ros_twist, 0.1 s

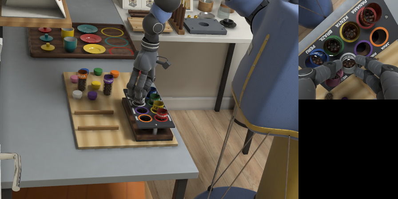R 576 171 103, 4 6 -100, 52 85 7, 26, tips 0 -25 176, 15 24 178, -15 23 177. Base. Camera 727 1701 960, -10 -86 -49, -99 4 13

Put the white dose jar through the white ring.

twist: {linear: {x: -0.003, y: -0.003, z: 0.004}, angular: {x: 0.00, y: 0.00, z: 0.00}}
gripper: {position: 0.012}
thumb: {thumb_x: 0.000, thumb_y: -0.055, thumb_z: 0.015}
index: {index_x: 0.000, index_y: 0.050, index_z: 0.010}
middle: {middle_x: 0.000, middle_y: 0.040, middle_z: 0.006}
cmd_vel: {linear: {x: 0.000, y: 0.000}, angular: {z: 0.00}}
